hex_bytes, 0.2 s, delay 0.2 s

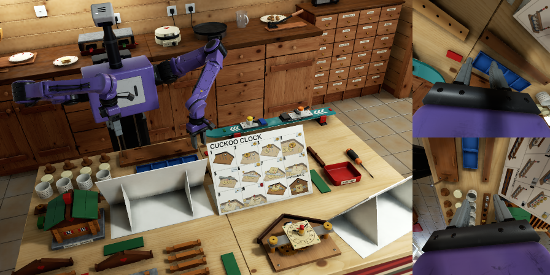R -427 771 1212, 0 100 1, 50 0 -87, 52. L -94 939 1312, -1 100 1, -79 0 -61, 40. Base. Camera 1078, -4 57 82, 100 6 0

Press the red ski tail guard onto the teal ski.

7FB8007FC8008008007168028097FB80080080093F81B80083C
